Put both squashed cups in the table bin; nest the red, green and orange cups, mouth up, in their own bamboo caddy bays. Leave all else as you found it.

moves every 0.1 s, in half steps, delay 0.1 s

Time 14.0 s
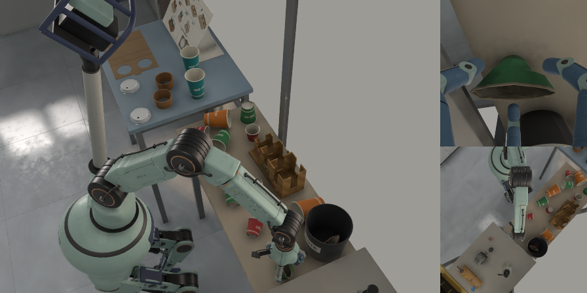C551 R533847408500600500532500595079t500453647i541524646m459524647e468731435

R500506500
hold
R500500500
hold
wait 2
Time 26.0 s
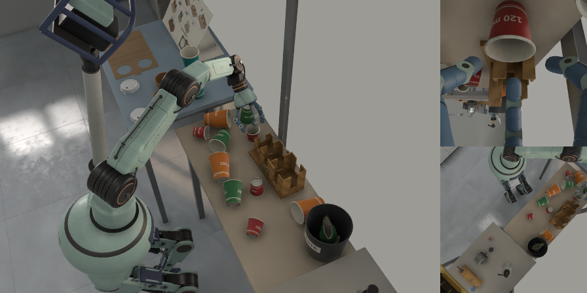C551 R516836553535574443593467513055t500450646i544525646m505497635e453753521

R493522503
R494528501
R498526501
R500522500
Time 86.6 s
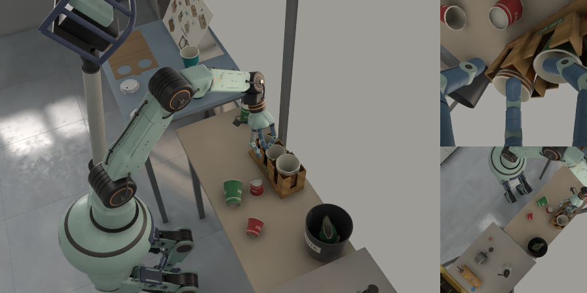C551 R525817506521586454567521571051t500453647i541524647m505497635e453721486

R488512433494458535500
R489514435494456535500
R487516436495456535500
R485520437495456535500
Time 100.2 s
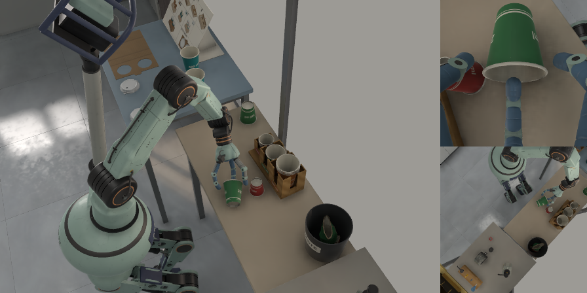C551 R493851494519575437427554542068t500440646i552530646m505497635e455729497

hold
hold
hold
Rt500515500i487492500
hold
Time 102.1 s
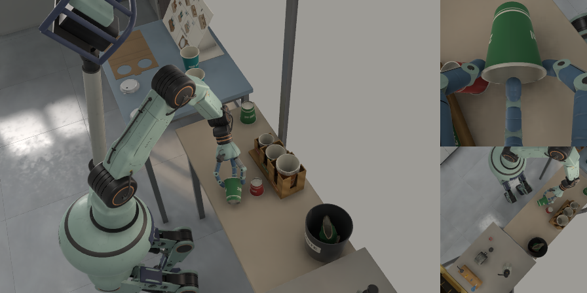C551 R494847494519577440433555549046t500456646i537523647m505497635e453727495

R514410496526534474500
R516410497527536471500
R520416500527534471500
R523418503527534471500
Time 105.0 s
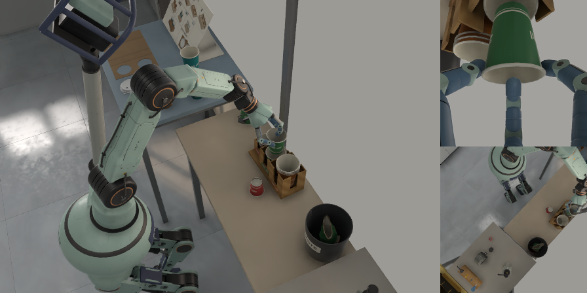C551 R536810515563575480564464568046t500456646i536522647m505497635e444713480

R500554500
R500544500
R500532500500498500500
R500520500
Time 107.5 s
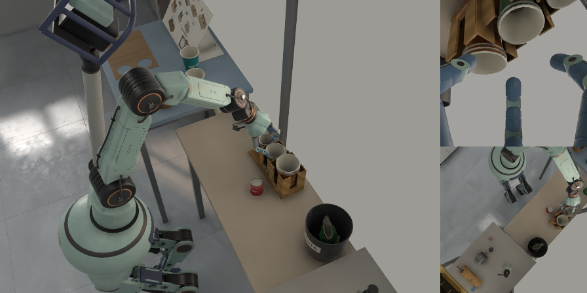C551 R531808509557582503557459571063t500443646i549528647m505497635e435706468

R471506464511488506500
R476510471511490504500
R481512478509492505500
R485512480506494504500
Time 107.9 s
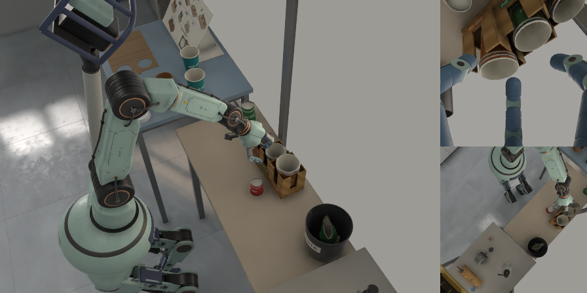C551 R524808501552584516552454572063t500443646i549528647m505497635e428703462

R487512484506494504500
R487512486506494504500
R489512485505494502500
R490512487505494502500
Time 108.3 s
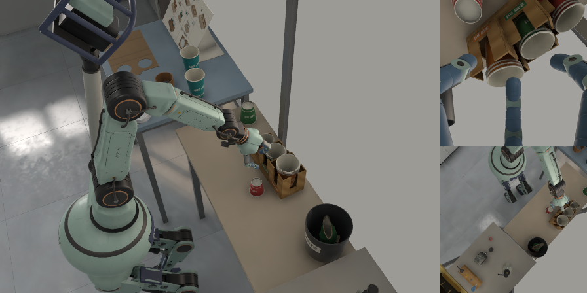C551 R521811497549584523550452572063t500443646i549528647m505497635e427702461

R489514485505494502500
R489516485505494502500
R487518486506494504500
R487522486508494503500
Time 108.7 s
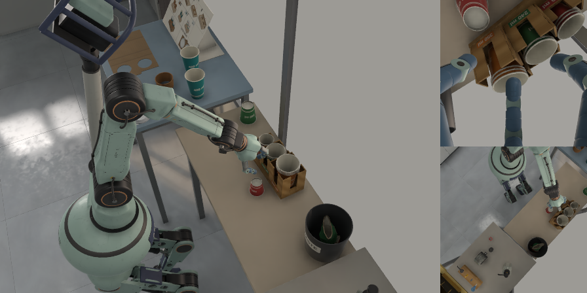C551 R519814494547584528548449572063t500443646i549528647m505497635e427702460

R488526483510492502500
R486532482512490503500
R485544480514488503500
R484558479517486504500
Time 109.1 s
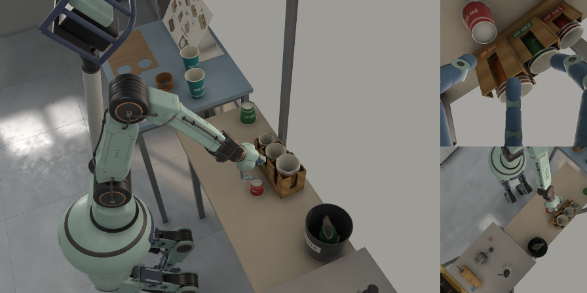C551 R516819491543583537545445571063t500443646i549528647m505497635e431703459

R487574480521482504500
R490582482523482503500
R495568489518486501500
R498546496511490500500
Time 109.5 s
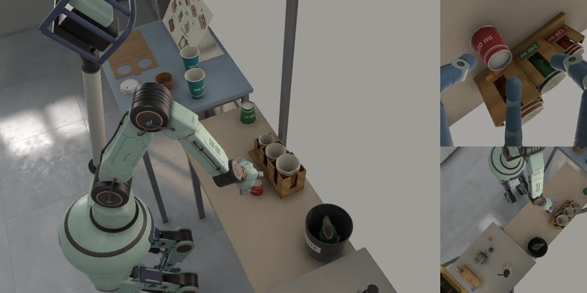C551 R513834487535577553539436567063t500443646i549528647m505497635e447711456

R500522500
R499508498
R499502498501500502500
R500500500
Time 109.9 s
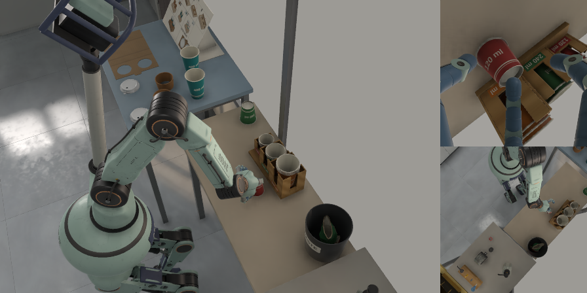C551 R513840486533574558536433565063t500443646i549528647m505497635e454716454

hold
hold
hold
Rt500521501i492495500m485509510
Rt500512504m489507507
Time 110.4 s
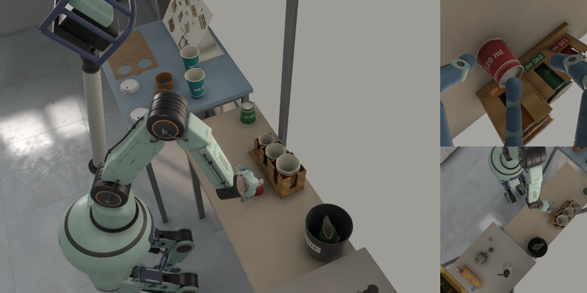C551 R513840486532574559536433565063t500443646i549528647m505497635e454716454

Rt500521500m489507506
Rt500529491m490506503
Rt500531489m489506503
Rt500528486m489506503
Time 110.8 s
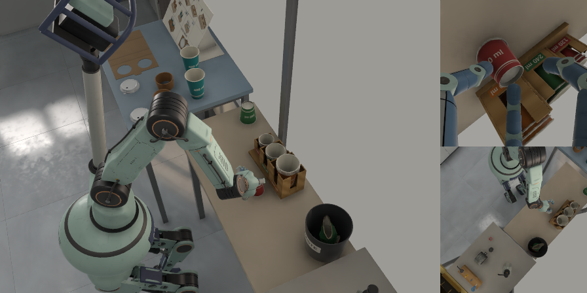C551 R513840487532574559536433565043t500469647i541524647m492505643e454716454

Rt500522487m489506502
Rt500519488m489506502
Rt500516490m489507502
Rt500514490m488507501
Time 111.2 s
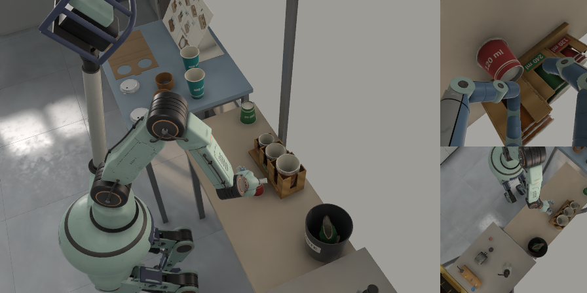C551 R513840487532574559536433565034t500502630i541524647m479512646e454716454

Rt500514490m489507500
Rt500513484m489506500
Rt500512484m491505499
R500508500t500507489
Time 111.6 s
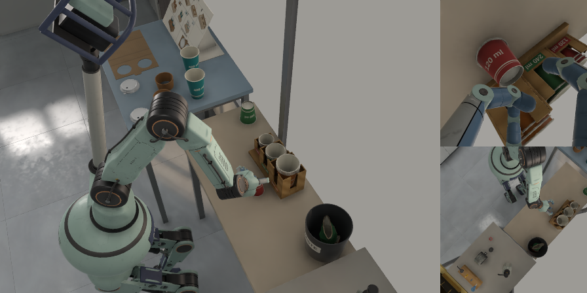C551 R513840487532574559536433565056t500520616i541524647m466520647e454716454

R502516499t500503493
R504524498t500501495
R501530497499500498500t500500495
R499528498t500500495
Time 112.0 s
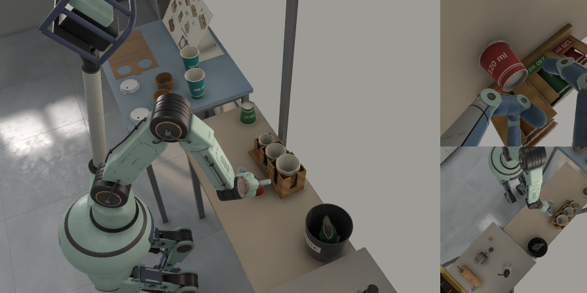C551 R513843486532574559536433565065t500527604i541524647m460523646e457718454

R500524500
R501514502
R500508500
Rt500500501
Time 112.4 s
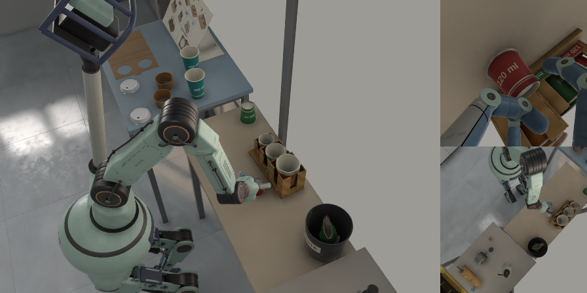C551 R513848486533574559535433565065t500527599i541523647m460523646e461721454

hold
Rt500500502
Rt500501502
Rt500501502i491495500m509495500
Rt500501502i487493500m511493501
Rm511493500
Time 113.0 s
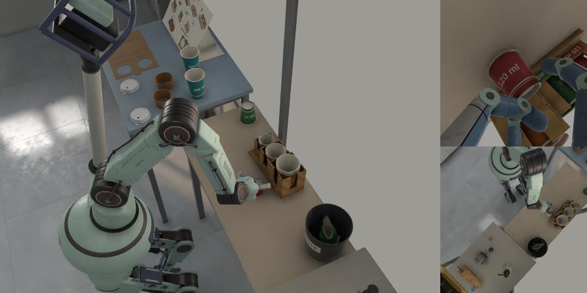C551 R513849486533574558536433565060t500528602i537521647m463521646e461721454

hold
hold
hold
Ri497498499m503499500
Ri496498499m504499500
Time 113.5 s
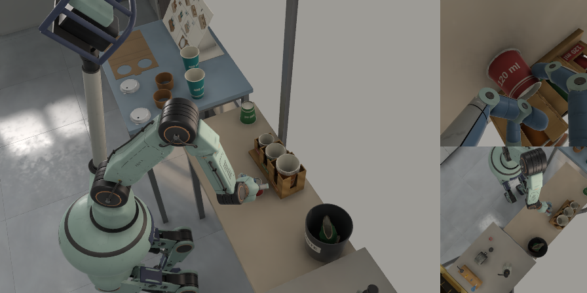C551 R513849486533574558536433565048t500529603i529517647m471516647e461721454

Ri495497499m504499500
Ri495498499m505500500
Rm505500499
Ri495499498m505500498
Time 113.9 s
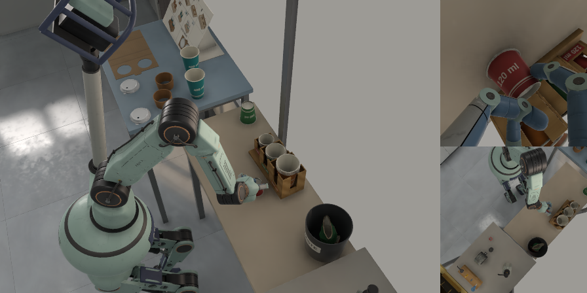C551 R513849486533574558536433565046t500529603i528515647m472516647e461721454

Rm505499497
Ri495500499
R501496502492496501500
R501492502482494504500
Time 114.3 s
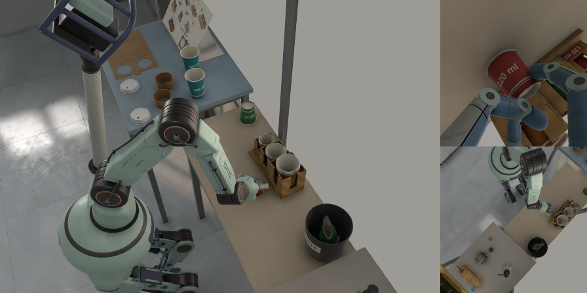C551 R513849486533574558536433565045t500529603i527515646m473516646e461721454

R502486504469490505500
R502480505460486504500
R502482505462488503500
R503484503469490503500
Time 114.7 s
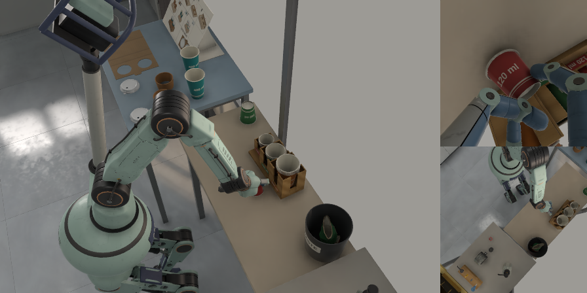C551 R513846487527586544532449580045t500529603i527516646m473516646e455716458

R503488503475492502500
R503490503477492503500
R499494503480494504500
R501494502481494502500
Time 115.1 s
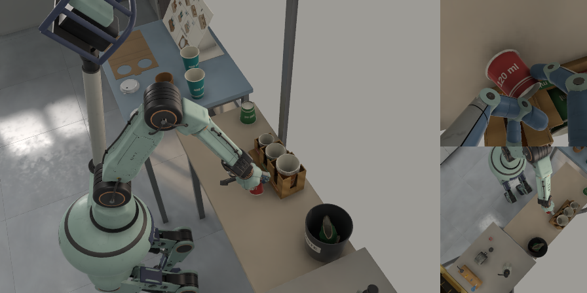C551 R514844487523593528527467591045t500529603i527516646m473516645e450713462

R501494502481494502500
R499494503479494502500
R499492503477492503500
R500492500476492504500
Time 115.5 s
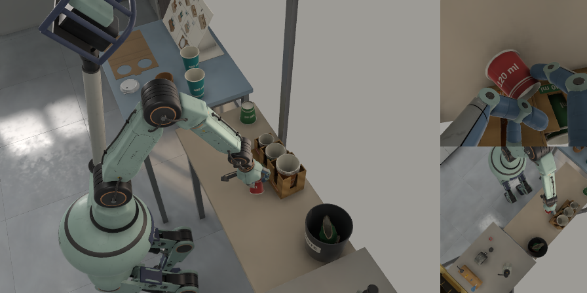C551 R514842487520597515523481595045t500529603i527516646m473516645e449713465

R499494498469490505500
R497496499462488503500
R497500499454486505500
R499504498450484506500
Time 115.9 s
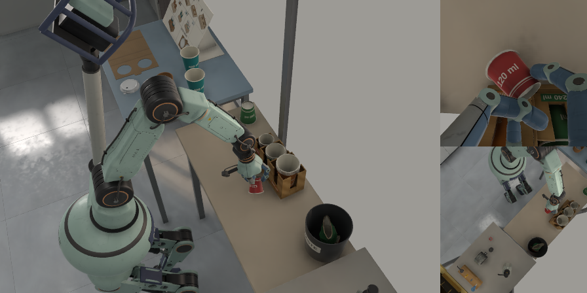C551 R513841487518598494515503599045t500529603i527516646m473516645e449714469

R501508502448482505500
R500512504448482505500
R501516506448484505500
R499518507448484505500
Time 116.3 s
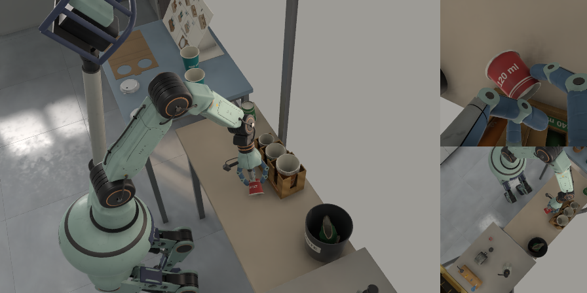C551 R513842486517590461502540592045t500529603i527516646m473516645e454720479

R500520509448482505500
R500522509450482505500
R499526507450484505500
R497526508454486505500
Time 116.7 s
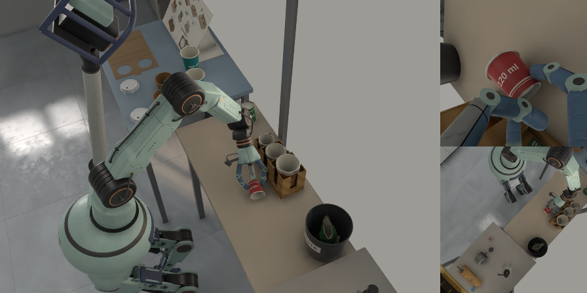C551 R513846487521570432490571570045t500529603i527516646m473516645e461733493

R498520505471490504500
R500512500489496500500
R499506498
hold
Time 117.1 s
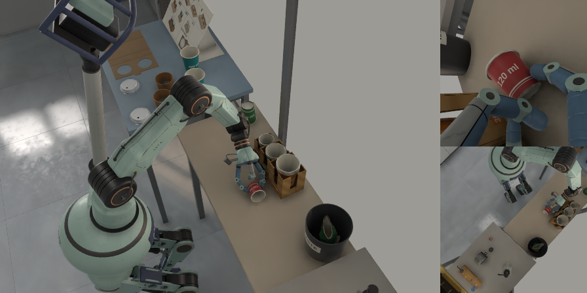C551 R512850487525554419484584551045t500529603i527516646m473516645e464744501

hold
hold
Ri510506500m491505500
Ri513507501m487507501
Ri514508501m486508501
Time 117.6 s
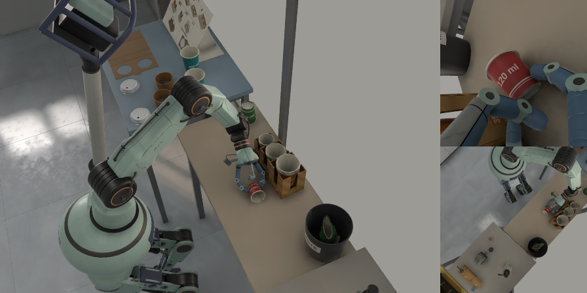C551 R512850487525554419484584551047t500529603i528516646m472517645e465744501

Ri512507500m487507500
Ri505503499m494503500
Rm498501500
hold
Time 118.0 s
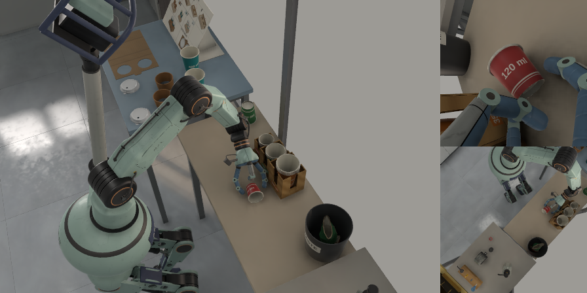C551 R512850487525554419484584551070t500529603i543525647m457525646e465744501

Rm501499500
Ri499500500
hold
hold
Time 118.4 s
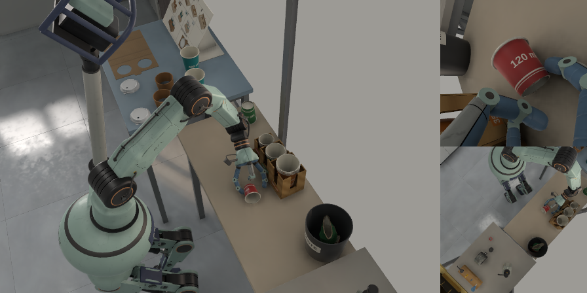C551 R512850487525554419484584551069t500529603i543525646m457524646e465744501

hold
R501494497508500503500
R500490496519500505500
R500484491534502509500
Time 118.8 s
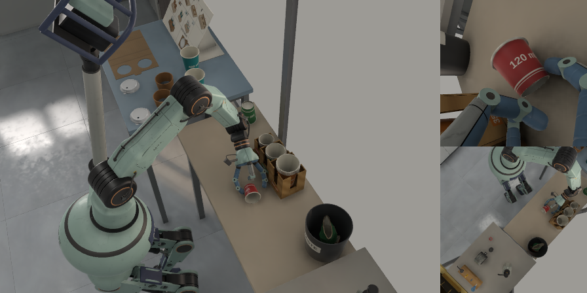C551 R512850487524556420483583553069t500529603i542525646m457524646e464743500

R503478486545504513500
R502478484551504513500
R501480482553504512500
R500482480553504512500
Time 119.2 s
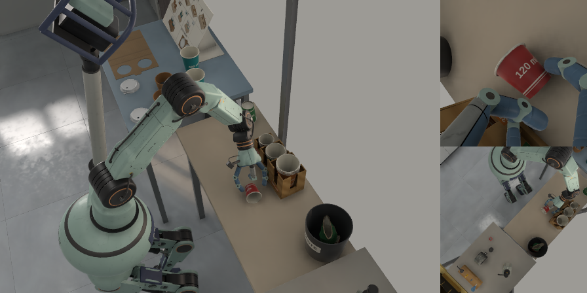C551 R513846485518579441479562576069t500529603i542525646m457524646e460729488

R499484478552502514500
R500488480549502513500
R500490480544504511500
R501492482541502508500
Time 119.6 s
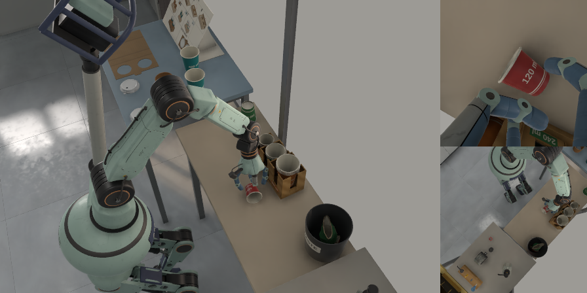C551 R512844482508596475476527593069t500529603i542525646m457524646e455718473

R499494483539502509500
R497494484537502510500
R498494486537502510500
R497496484540502511500
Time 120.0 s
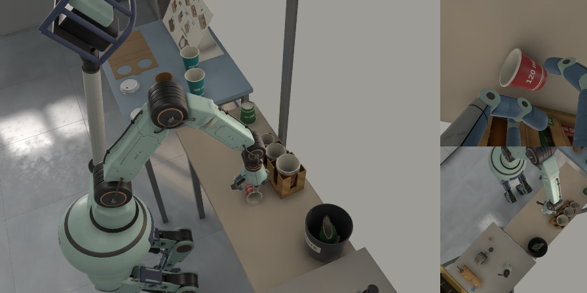C551 R512842479501600503477497597069t500529603i542525646m457524646e453716464

R496498482542502510500
R498498479546502510500
R498498481546502510500
R499502487534502507500
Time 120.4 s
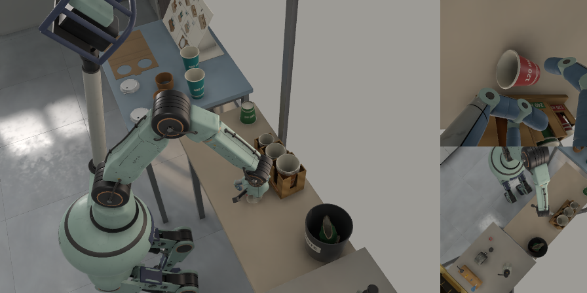C551 R511841476493594533481466592069t500529603i542525646m457524646e457718456

R499504494517500504500
R499502498507500501500
hold
hold
